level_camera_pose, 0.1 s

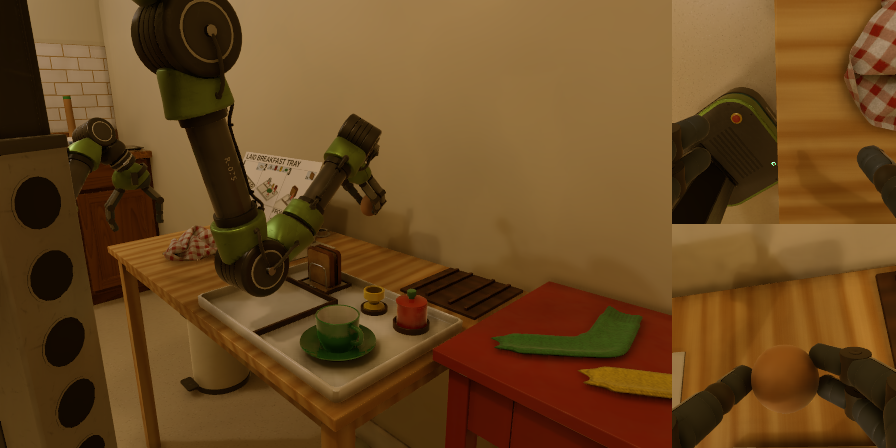R 76 254 1110, 35 82 45, 67 12 -73, 36, tips 0 -27 146, 12 24 147, -12 28 147. L -527 303 1157, 0 100 -1, 81 1 58, 96, tips 0 57 145, 12 -56 147, -12 -56 147. Base. Camera 1201, 0 27 96, 100 2 0
R519563528535582545567512427036t500500500i500500500m500500500 L368576539500600499581501558096t500500500i500500500m500500500 B500500500

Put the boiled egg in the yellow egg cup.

R519564528535582545567512427021t500507499i500495499m500493499 Lt500501500i500499500 B504554454
